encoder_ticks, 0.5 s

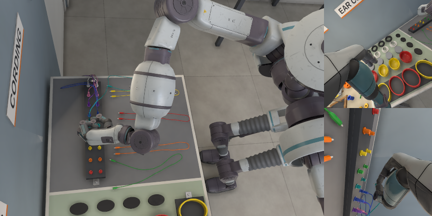R joints 144 8 -125 99 -139 93 -129, 839 -17 78, 37 -84 -40, 91 41 0, 0, tips 24 47 133, 27 68 136, 9 56 79. L joints 4 69 76 133 89 -100 22, 435 518 252, 0 0 -100, -100 0 0, 119, tips 21 14 152, 30 -130 154, 6 -130 154. Torso joints 284. Base. Camera 805 437 1068, -22 -44 -87, -98 11 19
3691,2138,625,3173,465,3108,584,0,24,47,133,27,68,136,9,56,79,2096,2828,2916,3558,3055,913,2300,119,21,14,152,30,-130,154,6,-130,154,284,0,0,2048

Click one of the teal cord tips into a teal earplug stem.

3678,2130,606,3173,437,3101,594,1,25,50,132,28,65,135,9,56,80,2096,2828,2916,3558,3056,914,2299,119,21,14,152,30,-130,154,6,-130,154,284,0,0,2048
